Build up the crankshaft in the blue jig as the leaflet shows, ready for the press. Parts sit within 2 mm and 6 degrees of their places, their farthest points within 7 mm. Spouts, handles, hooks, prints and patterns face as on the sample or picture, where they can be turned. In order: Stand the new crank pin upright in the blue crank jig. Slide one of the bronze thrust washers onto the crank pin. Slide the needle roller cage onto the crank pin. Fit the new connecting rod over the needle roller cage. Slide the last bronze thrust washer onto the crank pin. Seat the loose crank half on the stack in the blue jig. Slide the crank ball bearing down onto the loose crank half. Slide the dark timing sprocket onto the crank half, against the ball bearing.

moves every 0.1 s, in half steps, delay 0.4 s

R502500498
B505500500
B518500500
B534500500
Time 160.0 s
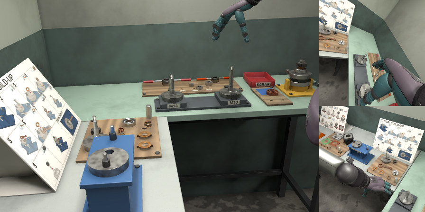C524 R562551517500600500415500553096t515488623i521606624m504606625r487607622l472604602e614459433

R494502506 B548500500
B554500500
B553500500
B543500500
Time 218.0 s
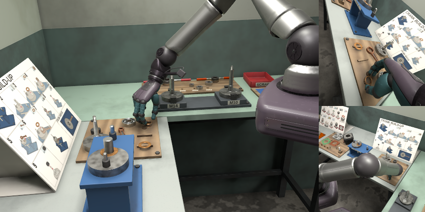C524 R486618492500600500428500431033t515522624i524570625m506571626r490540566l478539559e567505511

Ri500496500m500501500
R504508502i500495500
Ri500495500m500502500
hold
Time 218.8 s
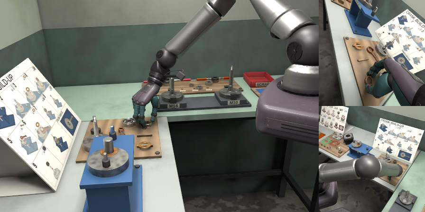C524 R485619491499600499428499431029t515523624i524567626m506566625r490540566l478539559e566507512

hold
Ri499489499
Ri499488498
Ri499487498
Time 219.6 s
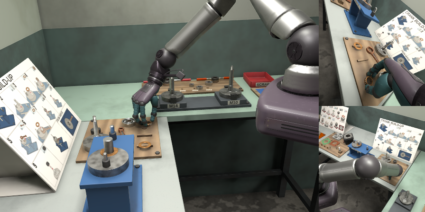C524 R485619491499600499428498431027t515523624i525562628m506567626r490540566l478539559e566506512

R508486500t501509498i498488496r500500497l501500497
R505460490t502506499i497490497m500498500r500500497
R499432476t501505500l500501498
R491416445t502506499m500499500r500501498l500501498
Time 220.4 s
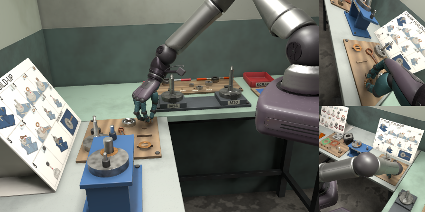C524 R485614491499600500428499431012t515530623i523552625m506561624r490540561l479539555e567502509

Rt500502501m500496501
Rt500504500m500495500
Rt500505500m500495500
R502496500500502500500t500495500i500510500m500508500
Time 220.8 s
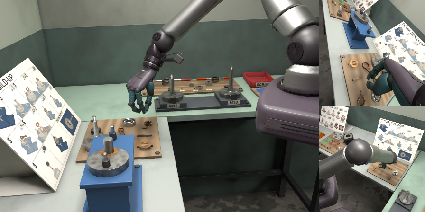C524 R482600476499600500429499430005t515534623i523549625m506559625r490540560l479540554e566490500

R504490504500508500500t500486500i500519500m500517500
R505484510500518500500t500486500i500517501
R507488520500532500500i500512500
R508496527500542500500
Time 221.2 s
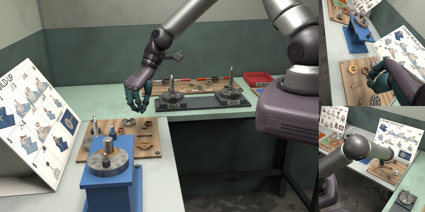C524 R482598472499600500429499429000t515537624i524551625m506554625r490540566l479539560e566488498

R508504531500548500500
R508510531500548500500
R508514529500548500500
R508516527500548500500
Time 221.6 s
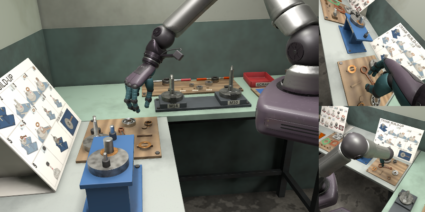C524 R482596473499600500423499436030t515524624i524569626m506570625r490540566l479539560e567486496

R508518527500550500500
R508520529500550500500
R508520527500550500500
R506520526500548500500
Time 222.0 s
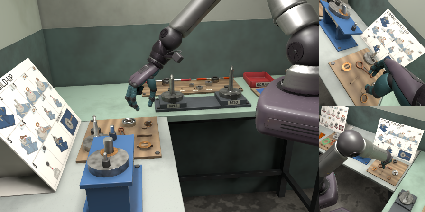C524 R483597479499600500408499460033t515523624i524571625m506571625r490540566l479539560e569483494

R509522525500550500500
R507522522500548500500
R507524522500550500500
R507524522502548500500
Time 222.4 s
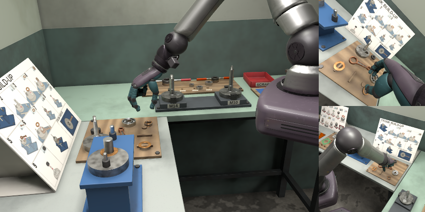C524 R484601483499600500401499489033t515523624i524571625m506571625r490540566l479539560e567481491

R507526520500550500500
R507526520500550500500e459508480
R507528516500550498500e457514483
R505530514500546498500e459516488
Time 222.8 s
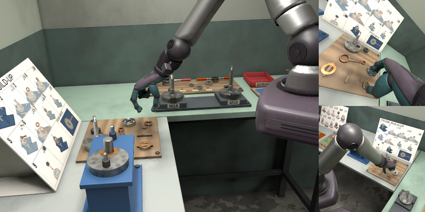C524 R485605487499600500402499518033t515523624i524571625m506571625r490540566l479539560e563481488

R506530508500532500500e466520496
R504526506500518500500e476520505
hold
hold
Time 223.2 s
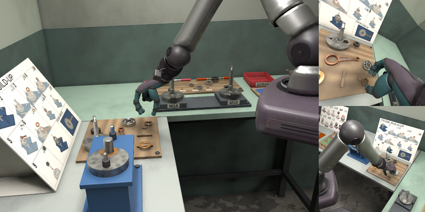C524 R485610491499600499411500546033t515523624i524571625m506571625r490540566l479539560e556482484

hold
R502500498
R500506498502500500500
R498512498
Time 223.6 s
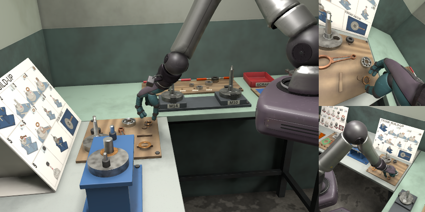C524 R486614492500600499419500559033t515523624i524571625m506571625r490540566l479539560e552485484

R498520500
R500524500
R502522500
R502516500t500505500i500495500m500495500
R502510500
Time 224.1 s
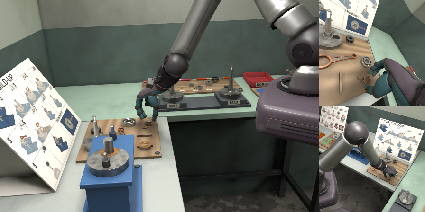C524 R486615492500600500419500559033t515523624i524571625m506571625r490540566l479539560e551486485

Ri500495500m500495500
Rt500499500i500495500m500499500
R502500500t500501500i500499500m500499500
Rt500506499i500498499m500497499r500500499l500500499
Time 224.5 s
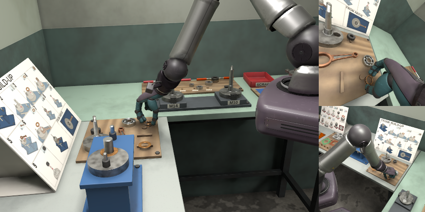C524 R485619492500600500419500559031t515524624i524570625m506570625r490540566l479539560e549489487

Rt501512498i499497499m500495498r500500497l500500497
Rt501509498i499498499m500496498l501500497
R502498500t501509498i499496499m500495498r500500497
R502488500r500500497l501501498
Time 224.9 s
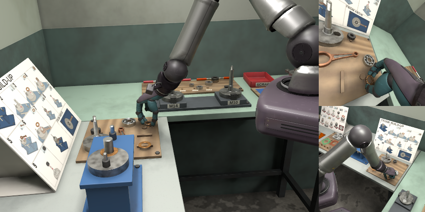C524 R485620492500600500419500559026t515525624i524565626m506567626r490540566l479539560e549490487

R502474498l500500498
R501450488500494500500t500509498r500500497l500500498
R497432476500486500500r500500497l500500498
R493422453500474500500l500501498
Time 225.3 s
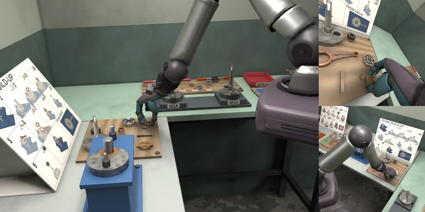C524 R485620492500600500419500559024t516527624i523566625m507566625r490540563l479539557e549490487

R488424435500464500500i500495499r499501497l500501498
R487432419500458500500t500510498m499494499l500501498
R485440411500454500500
R483446407500454500500m500494498r500501498l500501499
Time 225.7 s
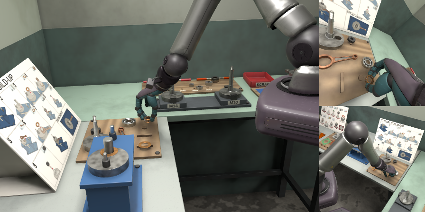C524 R485613491500600500418500557024t515527624i523566625m507566625r491540560l479540554e551484483

R483450405500452500500
R484452403500454500500t501511497i499495499r500501499l500501499
R484454403498454500500r500501499
R482456403498454500500t501512497
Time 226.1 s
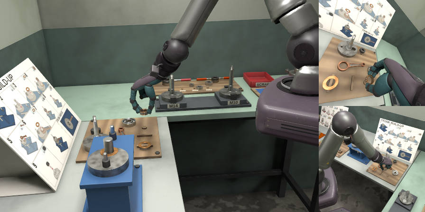C524 R483601478500600501407500537024t515527624i524565625m506566626r490541557l479541552e556475473

R482460401498454500500
R482462401500454500500
R482464399500454500500
R482464399500454500500e496494462
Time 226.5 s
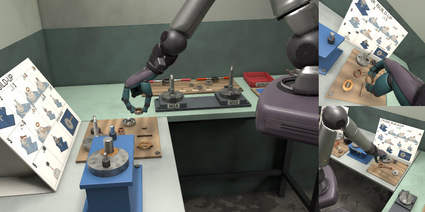C524 R480593462500600501400500510023t515527624i524565625m507566625r490542556l478542551e559470463

R482466399500454500500e494498466
R482466399498454500500e490500469
R482468397498454500500e485504475
R482470397498454500500e481506479
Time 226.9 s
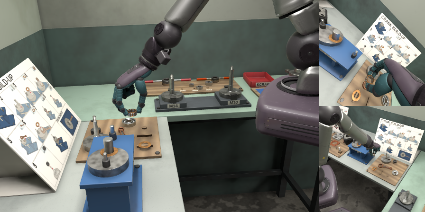C524 R476587444500600501402500482023t515527624i524565625m507566626r490543556l478542551e560467456

R482474397500454502500e475510481
R482476397500454502500
R482480399500456502500
R485488409498464500500
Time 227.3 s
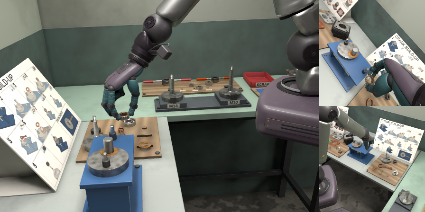C524 R473581427500600500410500456023t515527624i524565625m507566626r490543556l478542551e558467450

R488496425498474500500
R493506452
R498512474500494500500
hold
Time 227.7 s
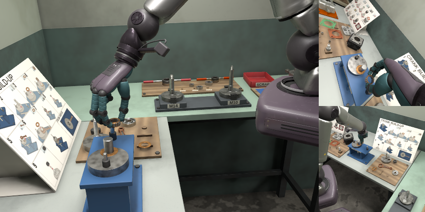C524 R470577409500600501426500433023t515527624i524565625m507566626r490543556l478542551e554469446

hold
hold
hold
hold
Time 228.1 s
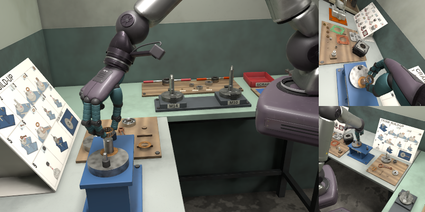C524 R468578398500600500434500425023t515527624i524565625m507566626r490543556l478542551e549471444

hold
R502498502
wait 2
R504500502
R506502504498500500500
R506506504496500500500
R504506504
R504508500
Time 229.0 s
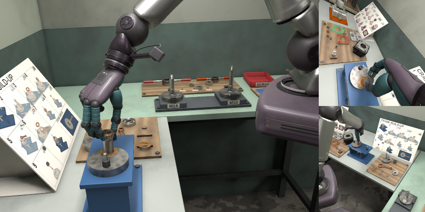C524 R468578398500600500434500425023t515527624i524565625m507566626r490543556l478542551e549472444

hold
R504506500
R502506502
R502510502
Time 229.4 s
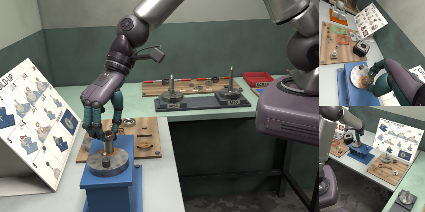C524 R468580399500600499434499425023t515527624i524565625m507566626r490543556l478542551e548472446

R502512500
R504512500
R504512500
R504512500
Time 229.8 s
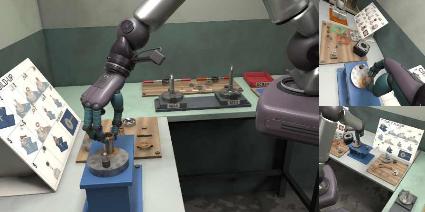C524 R468581399500600499434499425023t515527624i524565626m507566625r490543556l478542551e547473446

R502512500
R502512500
R502512500
R502512500
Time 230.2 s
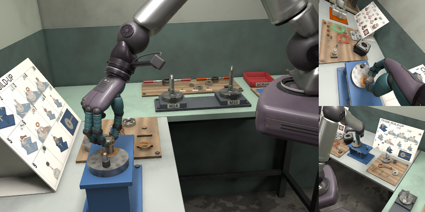C524 R468583399500600499434499425023t515527624i524565626m507566625r490543556l478542551e546474447

R502512502t502511497i499494498m499494498
R502512502
R502512502
R504508500
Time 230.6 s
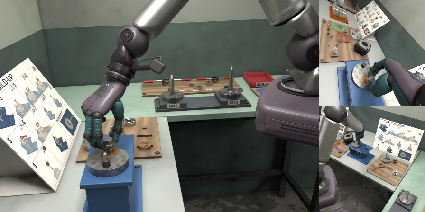C524 R468586399500600499434499425023t515527624i524565626m507566625r490543556l478542551e544475447

R504504500
hold
hold
Rt500506499i499497499m500497499
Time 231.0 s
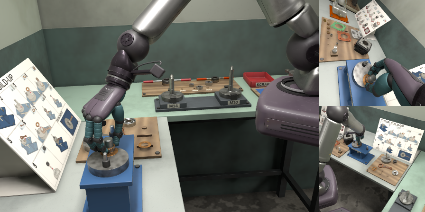C524 R468588399500600499434499425023t516527624i524565625m506566625r490543556l478542551e543476448

R504498500t500499500i500499500m500499500
Rt500498500i500502500m500502500
Rt500496500i500504500m500504500
Rt500495500i500507500m500507500r500499502l500499501
Rr500498506l501497503
Rt499497500i500503500m500503500r500499505l500499504
R502496500t499499500r500499503l500499503
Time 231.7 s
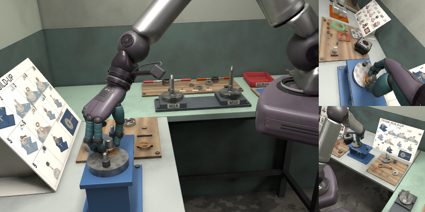C524 R468588399500600499434499425027t516525624i524567625m506567626r490543556l478542551e543476448

R502486500r500500502l501499505
R502472502t500505500i500495500m500495500r500499505l501499505
R502454506t500505500
R501446516500502500500i500495500m500495500
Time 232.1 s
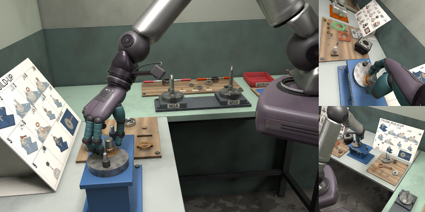C524 R468588399500600499434499425037t516521624i524573625m506573626r490541561l478540554e543476448

R501448544500508500500t500504500i500496500m500495500
R502460574500516500500t499500500i500499500m500499500
R502478606500522500500t500505499i499497499m500497499r500500499l500500499e535482520
R501496622500524500500t500502500i500499500m500499500r500500501l500500501
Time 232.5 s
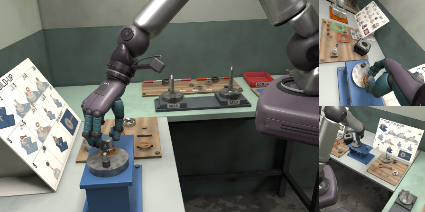C524 R468584399500600498434499425029t515525624i524568625m506569626r490540565l479539559e545475448

R500510632502526500500t500503499i500498499m500497499r500501500l501500500
R500522632502528500500t500506499i500497500m500496499r500501498l500500498
R500530632502528500500t500498500i500501500m501500500r500500501l501500500
R501540628500528500500t500501500i499500500m500499500r500499500l500499500
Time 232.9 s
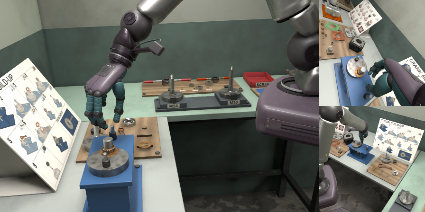C524 R467577412500600498427499431022t515528624i524565625m506566625r490540565l479539559e551471449

R501548626500526500500t500497501i500501501m500502501r500500502l500500501
R501558620502526500500
R501568614502528500500
R502578604502528500500
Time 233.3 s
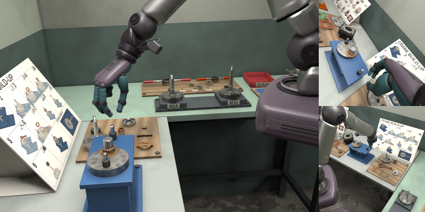C524 R467581435500600499417499444018t515531623i524564625m506563625r490540565l479539559e553471456

R501588590502526500500
R502594572502524502500
R501588548500520502500
R502576528500516502500
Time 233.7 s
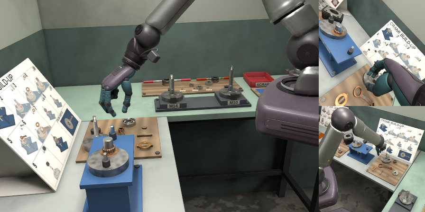C524 R466592455500600499409500458021t515529624i524564626m506564625r490540566l479539559e551475467

R501554512
R502536504
R502518502
hold
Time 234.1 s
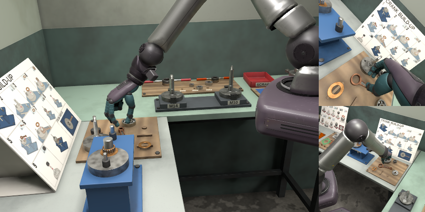C524 R466608467500600500404500471021t515529624i524564626m506565625r490540566l479539559e547486481

hold
hold
R502506500500498500500
R504514500500496500500
